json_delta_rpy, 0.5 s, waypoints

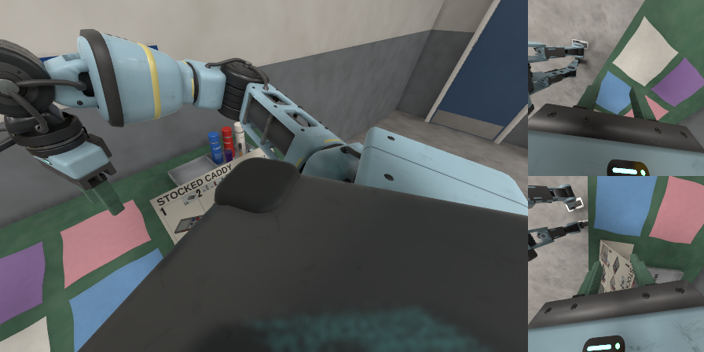R 423 -157 373, 1 1 -100, 100 0 1, 50. L 431 205 371, 0 1 -100, 100 1 0, 51. Base. Head -63 41. Camera 57 -75 645, 34 -67 -66, -89 -45 0

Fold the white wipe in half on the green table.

{"right": {"position": {"x": -0.6, "y": 0.2, "z": 0.2}}, "left": {"position": {"x": -0.4, "y": 0.4, "z": 0.1}}, "base": {"forward": 40.4, "left": 86.4, "turn_left": -5.5}, "head": {"pan": 0.1, "tilt": 0.0}}
